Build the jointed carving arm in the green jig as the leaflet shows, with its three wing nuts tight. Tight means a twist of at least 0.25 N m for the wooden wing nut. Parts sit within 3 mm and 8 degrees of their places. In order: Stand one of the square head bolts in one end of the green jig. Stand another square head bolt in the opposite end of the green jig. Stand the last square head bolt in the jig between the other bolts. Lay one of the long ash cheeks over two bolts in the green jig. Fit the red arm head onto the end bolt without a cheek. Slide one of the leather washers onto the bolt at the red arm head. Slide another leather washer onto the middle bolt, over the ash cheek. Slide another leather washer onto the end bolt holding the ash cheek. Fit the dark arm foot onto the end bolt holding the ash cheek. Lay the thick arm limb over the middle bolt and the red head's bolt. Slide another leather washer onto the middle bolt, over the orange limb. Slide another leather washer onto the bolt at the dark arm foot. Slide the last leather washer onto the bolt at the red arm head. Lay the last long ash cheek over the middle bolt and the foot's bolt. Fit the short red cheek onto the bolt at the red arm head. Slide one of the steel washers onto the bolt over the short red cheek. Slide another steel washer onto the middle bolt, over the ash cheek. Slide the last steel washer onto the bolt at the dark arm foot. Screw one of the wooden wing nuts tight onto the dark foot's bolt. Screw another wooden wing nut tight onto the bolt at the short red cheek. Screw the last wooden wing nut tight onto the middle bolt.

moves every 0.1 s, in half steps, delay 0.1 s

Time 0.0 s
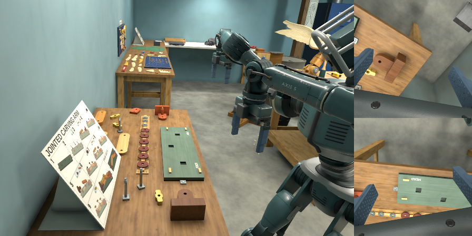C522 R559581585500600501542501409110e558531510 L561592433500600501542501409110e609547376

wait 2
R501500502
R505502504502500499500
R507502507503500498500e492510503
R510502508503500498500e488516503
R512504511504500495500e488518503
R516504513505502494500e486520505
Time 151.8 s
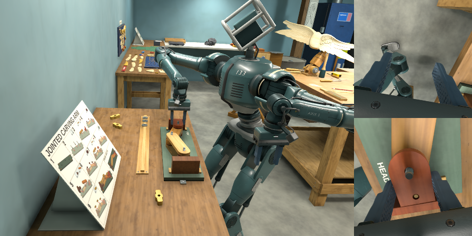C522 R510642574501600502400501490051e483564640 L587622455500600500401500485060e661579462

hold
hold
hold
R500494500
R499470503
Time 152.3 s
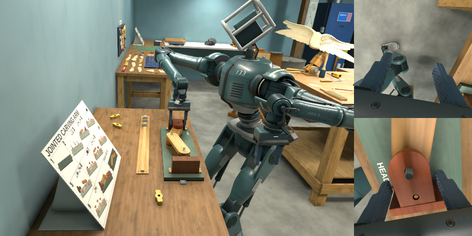C522 R510642574501600502400501490064e483564640 L587622455500600500401500485060e661579462

R491450508500500500486
R464460532
R436484558
R420502574
R416512576501500502500e542516590
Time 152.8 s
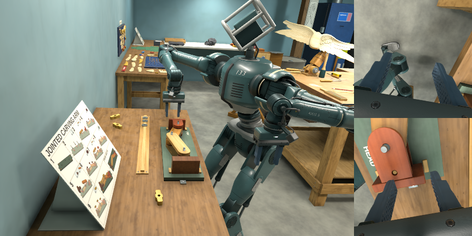C522 R498635585502600502400502490050e489564657 L587622455500600500401500485060e661579462

R416516576
R415516575
R416518576
R418520575
R420528571
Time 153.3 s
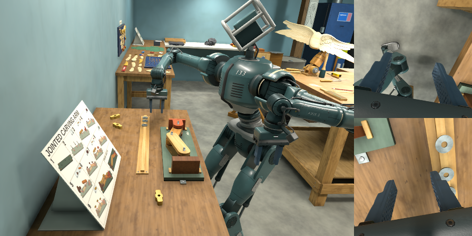C522 R476640606502600502400502490050e500570674 L587622455500600500401500485060e661579462

R427534564
R446530549
R465522531
R483512514e501498502
Re500494500
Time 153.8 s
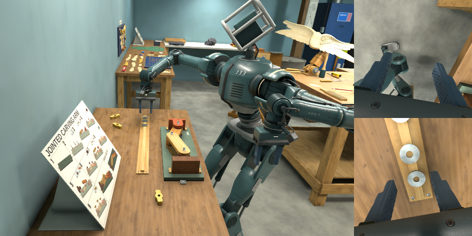C522 R463646618502600502400502490050e502572677 L587622455500600500401500485060e661579462

hold
hold
R500522510
R499542520500500500492
R499546520
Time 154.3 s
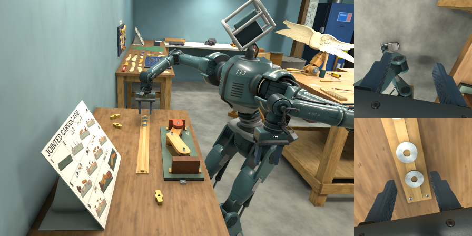C522 R463651620501600502400502490049e502573678 L587622455500600500401500485060e661578462

R500536510
R501520502
hold
hold
R500500500498500501460
R500500500498500501460
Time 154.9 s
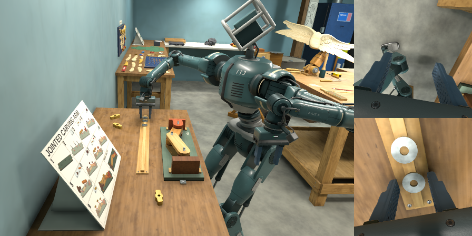C522 R463656621501600502400502490042e502574678 L587622455500600500401500485060e661578462

R500500500500500500463
hold
R500496500
R503478498
R509458492
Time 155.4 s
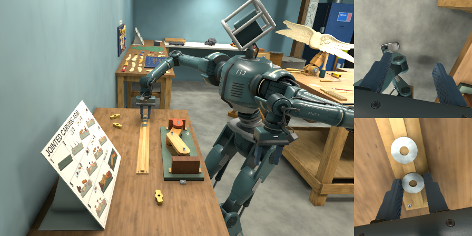C522 R463655621501600502400501490031e503574678 L587622455500600500401500485060e661578462

R529452468
R551456443
R561458434e483484482
R565460432e476478472
R565460432e472478466
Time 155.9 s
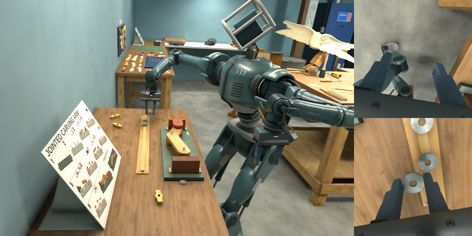C522 R474643609501600502400501490031e500570675 L587622455500600500401500485060e661578462

R563460433e469478458
R563460433e467474452
R565462432e466470446
R565464429e464468437
R565472429e465470427
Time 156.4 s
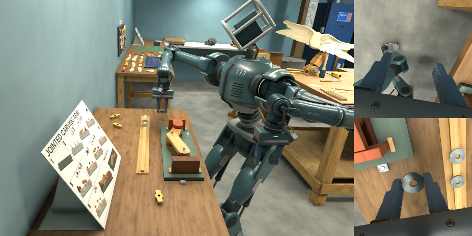C522 R491632590500600502400500490031e491562661 L587622455500600500401500485060e661578462

R563492433e467474423
R559508438
R543516454
R527516469
R513508487
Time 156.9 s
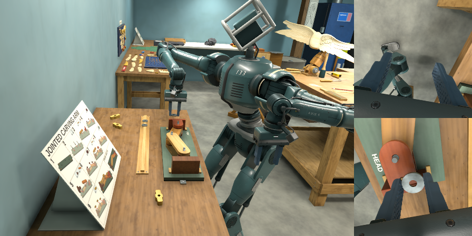C522 R506632574500600502400500490031e484559642 L587622455500600500401500485060e661579462

hold
R500500500
hold
R499502498
R506502491
R513504484499500498500
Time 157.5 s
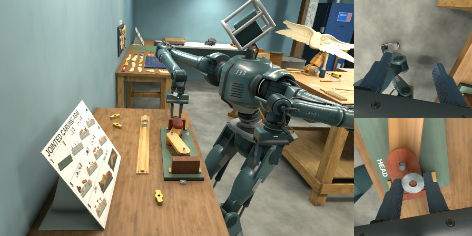C522 R507633573500600502400500491031e484559640 L587622455500600500401500485060e661579462

R515504480
R512506482
R508508490
R504510495
R502512499
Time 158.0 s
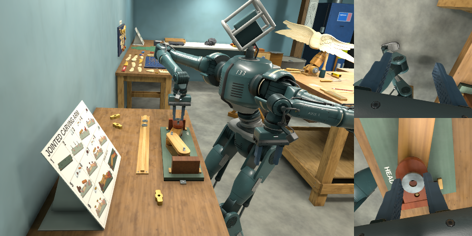C522 R510634569501600501400501491031e482560635 L587622455500600500401500485060e661579462

R502514499
R500516500
R499514498
R500512500
R500510500
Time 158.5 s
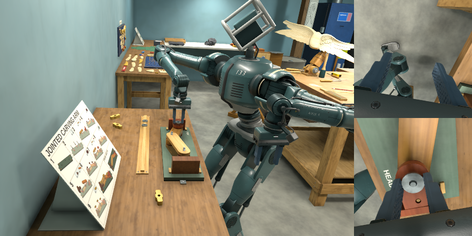C522 R510638569501600501400501491031e482562634 L587622455500600500401500485060e661579462

hold
hold
R500500500500500500514
hold
hold
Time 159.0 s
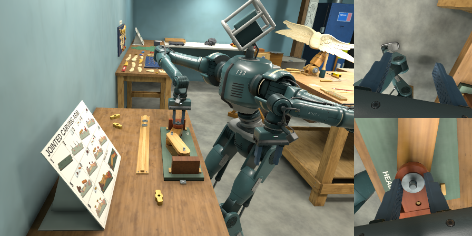C522 R510639569501600501400501491041e482562634 L587622455500600500401500485060e661579462

hold
R500496500500500500506
R497474502
R490450510
R464444529
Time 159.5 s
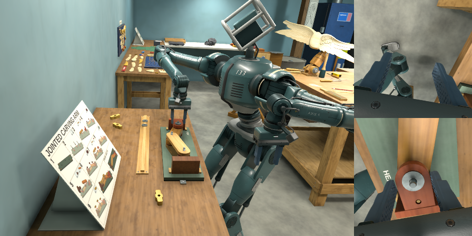C522 R510635569501600501400501491051e483560637 L587622455500600500401500485060e661579462

R439456549e524488581
R423488562e527506586
R419520565e527524579
R419538565e526534570
R420542564e526528560
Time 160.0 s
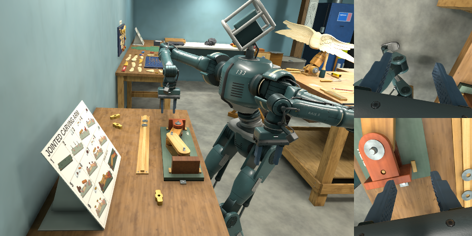C522 R492631583501600501400502491051e490563658 L587622455500600500401500485060e661579462

R420542564501500502500
R422542563
R423542562
R427538557
R444528543
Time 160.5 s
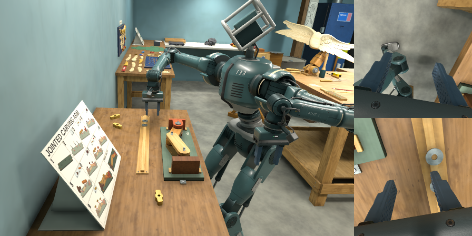C522 R471643601502600501400502491051e495569669 L587622455500600500401500485060e661579462

R466518528
R483508514
hold
hold
hold
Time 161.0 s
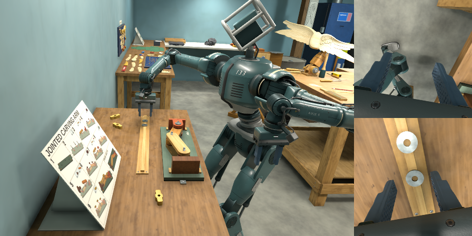C522 R464646606501600501400502490051e496570670 L587622455500600500401500485060e661579462

R500522510
R499542520500500500492
R498546518
R498536508
R499520503
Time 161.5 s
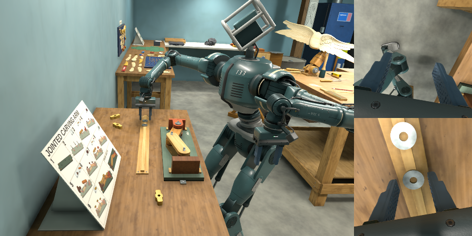C522 R464655609502600501400502490043e496573671 L587622455500600500401500485060e661579462

R500506500
hold
R500500500500500500460
R500500500500500500460
R500500500500500500460
hold
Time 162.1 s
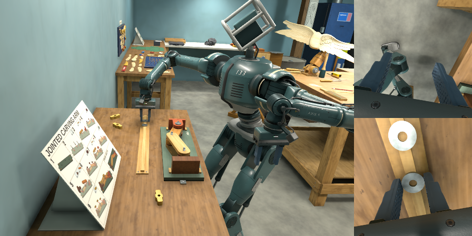C522 R464656610501600501400502490031e496573671 L587622455500600500401500485060e661579462

R501496497
R504476492
R511458480e498482497
R528458449e483478475 Le500500500
R544468419e468480454
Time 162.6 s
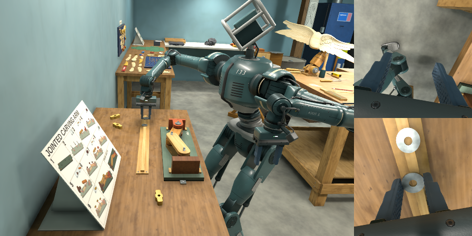C522 R467649604501600501400501491031e495570669 L587622455500600500401500485060e661578462

R552476406e462484437
R553474404
R553476404
R553476404
R553476404
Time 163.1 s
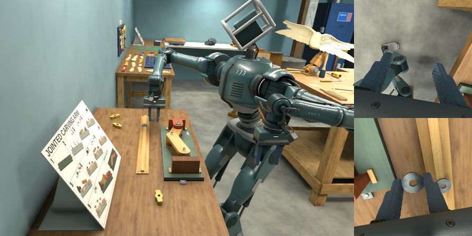C522 R482642575501600502400501491031e485566649 L587622455500600500401500485060e661579462

R553474404e478476404
R553474404500502500500
R551476405
R551476407
R546478415
